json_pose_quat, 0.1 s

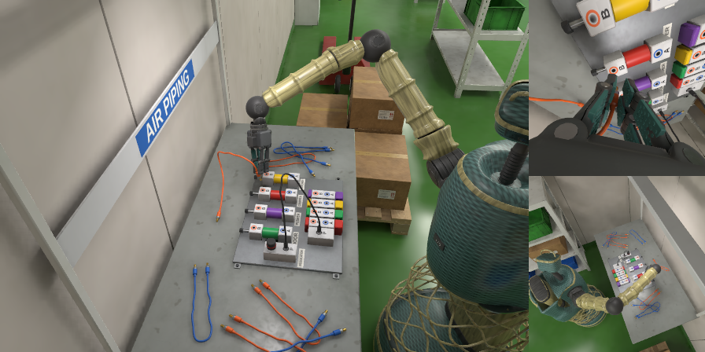R 729 -410 135, 5 41 -91, -59 75 30, 13. Base. Camera 880 756 1078, -11 -76 -64, -98 17 -4
{"arm": {"position": [0.729, -0.410, 0.135], "rotation": [0.089, -0.298, 0.931, 0.189], "gripper": 0.013}, "base": [0.000, 0.000, 0.000]}

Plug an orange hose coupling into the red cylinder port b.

{"arm": {"position": [0.717, -0.411, 0.127], "rotation": [0.134, -0.390, 0.901, 0.136], "gripper": 0.000}}
